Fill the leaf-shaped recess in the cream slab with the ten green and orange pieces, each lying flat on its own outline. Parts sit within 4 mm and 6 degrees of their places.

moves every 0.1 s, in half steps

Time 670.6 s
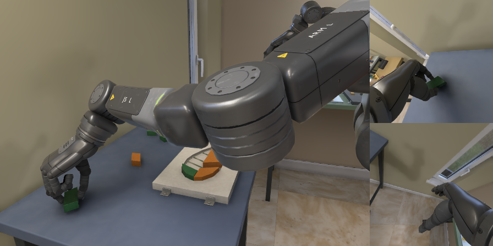C519 R600535534500600500424500564096t515488623i521606624m504606625r487607622l472604602e695505510 L437580365497600498592503539013t515474624i516437625m507456571r490460563l479461557e517524319

L508452504500520500500m500500497r500500497
L515448508500532500500t501489498m500500497l501499498
L523454514502538499500m500500497r500500497l500500498
L531466517502542499500
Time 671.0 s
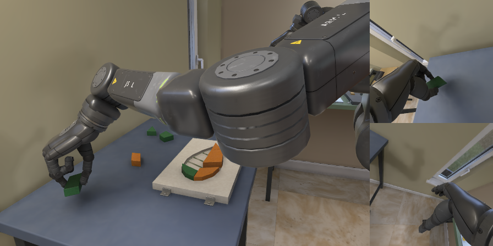C519 R600535534500600500424500564096t515488623i521606624m504606625r487607622l472604602e695505510 L441571367497600499598503520013t515474624i516437625m507456567r490460560l479460554e518520313

L536476522500544500500m500500497r500499497l500500498
L539488523500546500500e516474464
L541494525499546498500m500500497r500499498l500499498
L541498525499544498500
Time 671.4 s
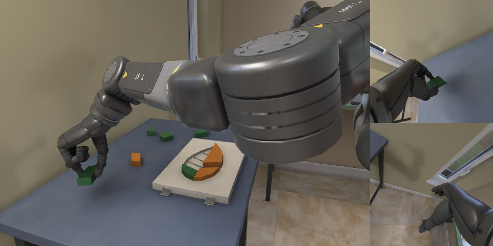C519 R600535533500600500424500564096t515488623i521606624m504606625r487607622l472604602e695505510 L448569372497600500599503490013t515474624i516437625m507456564r490459558l479460552e521515306

L541500525500544500500m500499498r500499498
L539500523502544499500
L541498523502544499500
L541498525501544497500r499498499l500499500
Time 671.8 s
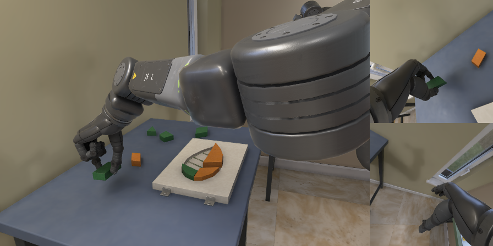C519 R600535533500600500424500564096t515488623i521606624m504606625r487607622l472604602e695505510 L456569376497600501593503463013t515474624i516437625m507455563r490458556l478459551e524512302

L541498525500544500500
L540498525500544500500
L539500523500544500500
L540500525499546498500
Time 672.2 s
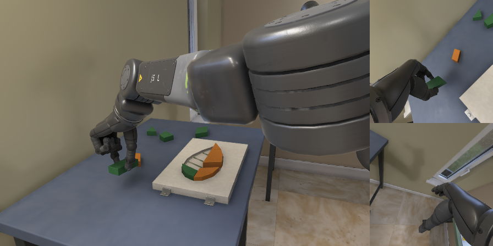C519 R600535533500600500424500564096t515488623i521606624m504606625r487607622l472604602e695505510 L463569380497600502580503441013t515474624i516437625m507455563r490457556l478458551e525510299

L539500523499544498500
L540498525502544499500
L541498525502544499500t502488497
L541498525500544500500
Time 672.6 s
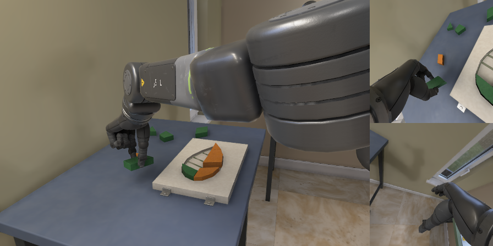C519 R600535533500600500424500564096t515488623i521606624m504606625r487607622l472604602e695505510 L470569385498600503560503420013t515474624i516437625m507455563r490457556l478458551e526509298

L541498523500544500500
L540500525500546500500
L540500525499546498500
L540500525499544498500
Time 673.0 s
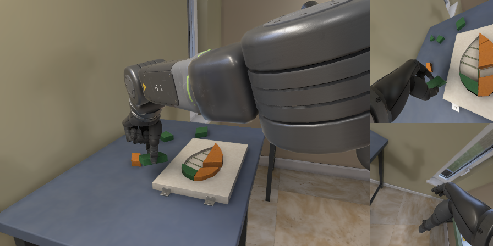C519 R600535533500600500424500564096t515488623i521606624m504606625r487607622l472604602e695505510 L479569390499600503531503405013t516474624i516437625m507455563r490457556l478458551e525510299

L539498523500544500500
L541500523500544500500
L541500525500544500500
L541500525499544498500e487512519
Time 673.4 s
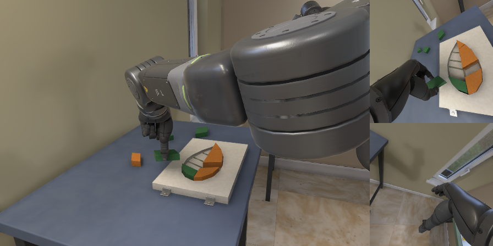C519 R600535533500600500424500564096t515488623i521606624m504606625r487607622l472604602e695505510 L487569394499600503503503400013t516474624i516437625m507455563r490457556l478458551e524512302

L540498525499544498500e484510522
L539498523499546498500
L540498525500546500500
L540500525500544500500
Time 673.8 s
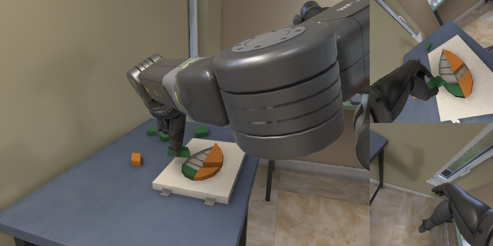C519 R600535534500600500424500564096t515488623i521606624m504606625r487607622l472604602e695505510 L495569399500600503474503403013t516474624i516437625m507455563r490457556l478458551e521514306

L540500525500544500500
L539500523499544498500
L539502523499544498500
L536508522499544498500
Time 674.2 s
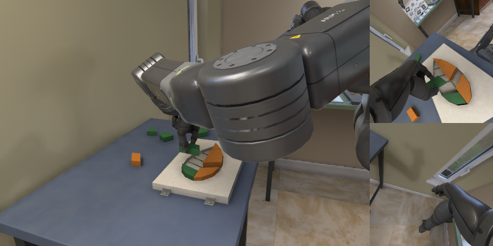C519 R600535534500600500424500564096t515488623i521606624m504606625r487607622l472604602e695505510 L502570403501600502448503415013t516474624i516437625m507455563r490457556l478458551e518518312

L531516519500544500500
L523520514500538500500
L515518508500528500500
L508510504500516500500
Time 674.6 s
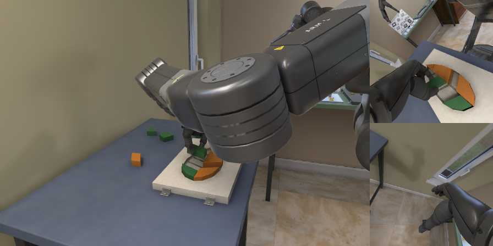C519 R600535534500600500424500564096t515488623i521606624m504606625r487607622l472604602e695505510 L506573406502600502431503428013t516474624i516437625m507455563r490457556l478458551e515522319

hold
hold
hold
L499498498505498503500
L501500496512492511500
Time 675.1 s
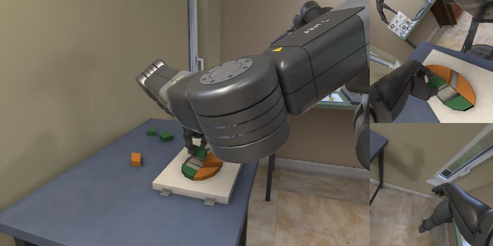C519 R600535534500600500424500564096t515488623i521606624m504606625r487607622l472604602e695505510 L507573406501600503429503430013t516474624i516437625m507455563r490457556l478458551e515522319

L501502496518488517500
L503502495521488520500
L503502495521488520500
L501502496521488520500
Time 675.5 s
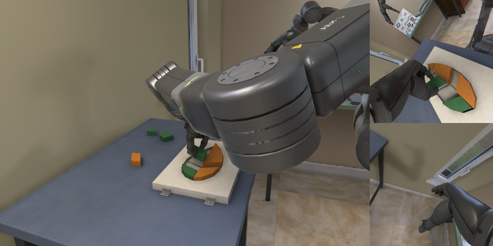C519 R600535534500600500424500564096t515488623i521606624m504606625r487607622l472604602e695505510 L507574406489598514434504425013t516474624i516437625m507455563r490457556l478458551e520521311

L499504498516490518500
L499506498509494510500
L500510500e503494495
L500514500
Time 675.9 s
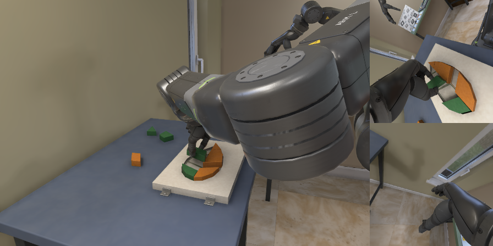C519 R600535534500600500424500564096t515488623i521606624m504606625r487607622l472604602e695505510 L507575405480596521437504422013t516474624i516437625m507455563r490457556l478458551e523519306

L498514501
L500514500
L499514498
L499514498
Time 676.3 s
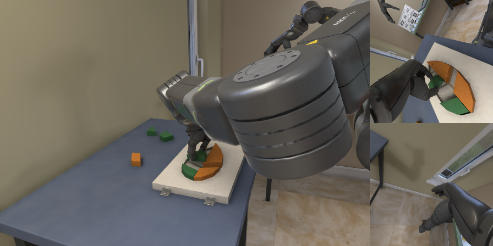C519 R600535534500600500424500564096t515488623i521606624m504606625r487607622l472604602e695505510 L507577406480596521438504422013t516474624i516437625m507455563r490457556l478458551e523520307

L499512498
hold
hold
L500498500
L500488500
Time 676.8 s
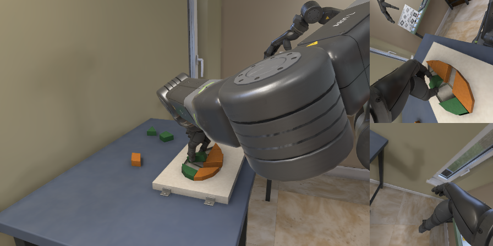C519 R600535534500600500424500564096t515488623i521606624m504606625r487607622l472604602e695505510 L506578406480596521438504422013t516474624i516437625m507455563r490457556l478458551e523520307

L500480500
L499476498
hold
hold
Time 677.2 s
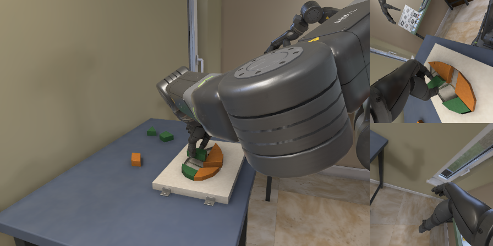C519 R600535534500600500424500564096t515488623i521606624m504606625r487607622l472604602e695505510 L507574405481596521437504422013t516474624i516437625m507455563r490457556l478458551e522519306

hold
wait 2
L499498503
hold
hold
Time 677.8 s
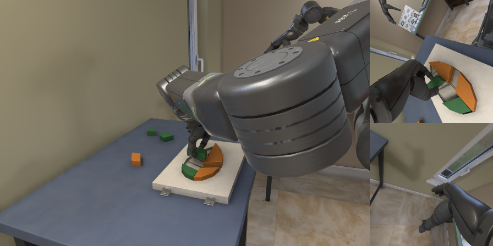C519 R600535534500600500424500564096t515488623i521606624m504606625r487607622l472604602e695505510 L507574406481596521437504422013t516474624i516437625m507455563r490457556l478458551e522519307

L498498501
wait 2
L497498499501506502500
L497500497505520503500
L497502497508524504500
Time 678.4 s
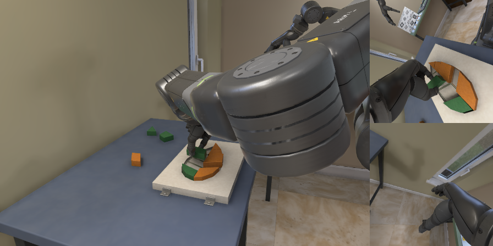C519 R600535534500600500424500564096t515488623i521606624m504606625r487607622l472604602e695505510 L506574406480596522436504423013t516474624i516437625m507455563r490457556l478458551e522519307

L499508498
L499510498
L499512498
L497512499
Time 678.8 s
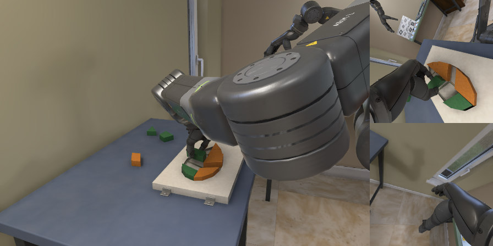C519 R600535534500600500424500564096t515488623i521606624m504606625r487607622l472604602e695505510 L506576406481595526429505430013t516474624i516437625m507455563r490457556l478458551e522520307

L498512501
L500512500
L500512500
L500510500
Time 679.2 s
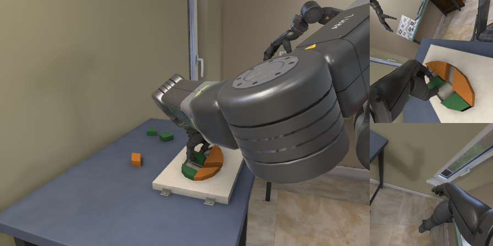C519 R600535534500600500424500564096t515488623i521606624m504606625r487607622l472604602e695505510 L506578406481595526429505430013t516474624i516437625m507455563r490457556l478458551e523521307

hold
hold
hold
Lt500491498i501507498
Lt500497500i500502500
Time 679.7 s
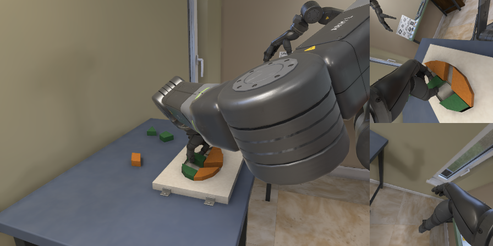C519 R600535534500600500424500564096t515488623i521606624m504606625r487607622l472604602e695505510 L506579406481595526429505430013t516474624i516437625m507455563r490457556l478458551e523521308

Lt500501500i500499500
L498500501t500502500i500499500
Lt500502500i500499500
Lt500502500i500498500
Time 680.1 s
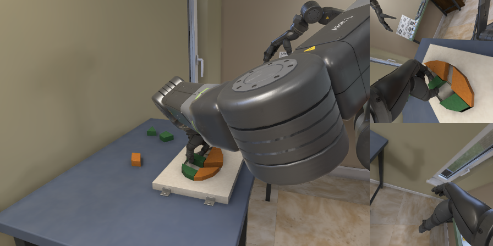C519 R600535534500600500424500564096t515488623i521606624m504606625r487607622l472604602e695505510 L506579406481595526429505430016t516476625i516435626m507455563r490457556l478458551e523522308

Lt500504500i500494500m500501502r500501501l500501501
Lt500503500i500494500m500501505r500501502l500500503
Lt499501500m500502507r500502506l501502505
Li499498500m499501507r500501504l501501503
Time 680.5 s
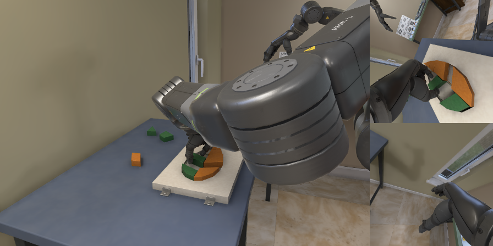C519 R600535534500600500424500564096t515488623i521606624m504606625r487607622l472604602e695505510 L506579406481595526429505430021t516479625i516429626m507457569r490458560l478460555e523522308

L500498500t499499500m499500506r500502506l501502505
L499492498r500501505
L497482499
L497476499m500500502l500500502
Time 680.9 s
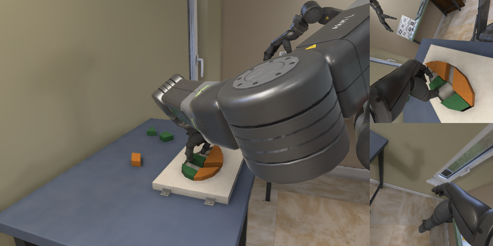C519 R600535534500600500424500564096t515488623i521606624m504606625r487607622l472604602e695505510 L506578406481595526429505430021t515478625i515428626m506457573r490460565l479461558e523521307

L498474501m500500501r500500501
hold
L498492501
hold
hold
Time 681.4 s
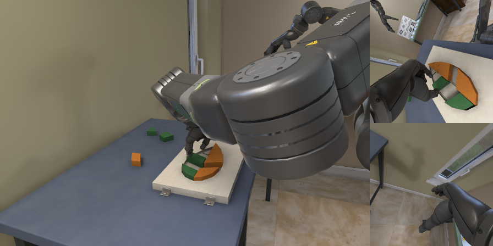C519 R600535534500600500424500564096t515488623i521606624m504606625r487607622l472604602e695505510 L506574406481595526429505430021t515478625i515428626m506457574r490460566l478461560e522520307

L506500513493490492500t500494500i500506500
L512498525487478485500t500495499i500506499l501500499
L518498536484470482500t500498500i500503500l501500500
L516498537484466482500t500499500i500503500
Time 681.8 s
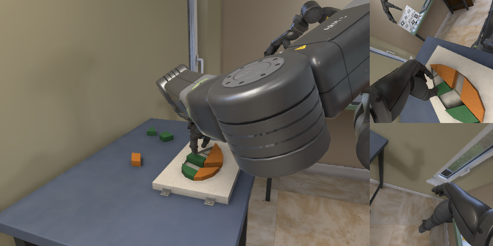C519 R600535534500600500424500564096t515488623i521606624m504606625r487607622l472604602e695505510 L509574410486598517440505420014t515474624i515433625m506457574r490460566l479461559e520521311

L516500537484468482500t500495499i501506499m500500499r500500499l500500499
L515500535483468480500t500499500i500502500m500500501r500500501l500500501
L517500534483468480500t500499500i500499500l500500501
L516502531484470482500r500500501l500500501e482506535
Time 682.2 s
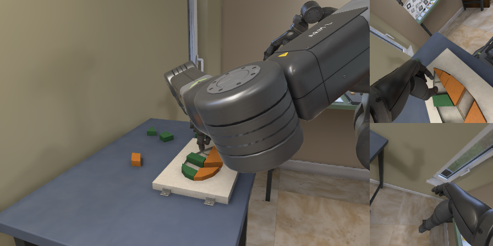C519 R600535534500600500424500564096t515488623i521606624m504606625r487607622l472604602e695505510 L513575416497600504458502409012t515472624i516434626m506457574r490460566l479461560e517524317

L511508522490480488500
L505516509494490496500
L503520501
L501520497
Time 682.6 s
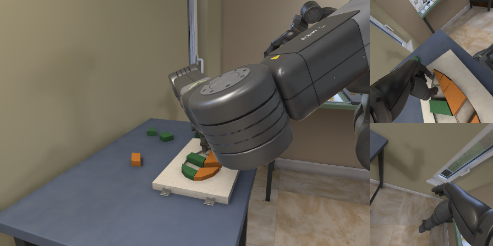C519 R600535534500600500424500564096t515488623i521606624m504606625r487607622l472604602e695505510 L514577418500600500464500407012t515473624i516434626m506457575r490460567l478461560e516525321

L504514499
L504508499
L504502499
L504500499
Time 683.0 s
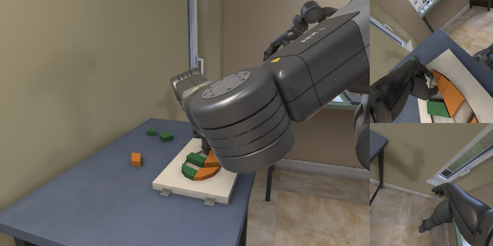C519 R600535534500600500424500564096t515488623i521606624m504606625r487607622l472604602e695505510 L515579418500600500464500407012t515473624i516434626m506457575r490460567l478461560e516526321

L504500499
hold
L502500499
hold
